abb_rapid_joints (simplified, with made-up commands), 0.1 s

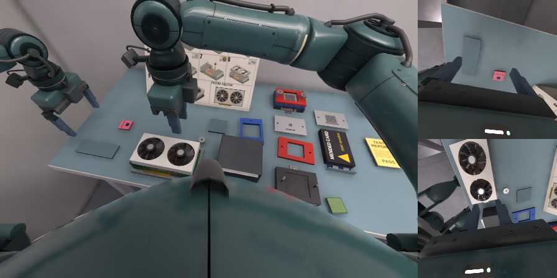R joints 90 4 -81 96 91 -99 14, 368 69 177, 0 1 -100, 98 -20 0, 36. L joints 99 67 -107 97 -88 81 -73, 457 382 95, 0 0 -100, 98 -20 0, 108. Torso joints 362. Base. Head 0 54. Camera 102 0 478, 58 0 -81, 0 -100 0
T_ROB_R: MoveAbsJ [89.5,3.6,-80.5,95.9,90.7,-99.1,14.1], v10, fine, tool0;
T_ROB_R: g_MoveTo 36.1;
T_ROB_L: MoveAbsJ [98.9,67.2,-107.1,96.8,-87.9,80.7,-72.6], v10, fine, tool0;
T_ROB_L: g_MoveTo 107.6;
Set_torso [362.3];
Set_base [0.0,0.0,0.0];
Set_head [0.0,54.4];

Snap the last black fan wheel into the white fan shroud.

Stop;
